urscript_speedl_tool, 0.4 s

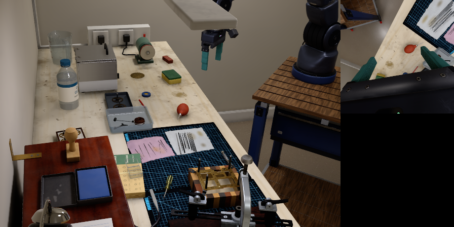R 179 575 1432, 0 100 0, -51 0 -86, 110. Camera 806, 2 49 87, 100 -4 0

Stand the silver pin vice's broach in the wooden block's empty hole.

speedl(in_tool([0.029, 0.038, 0.016, 0.00, 0.01, 0.04]), a=5)
rq_move(93)
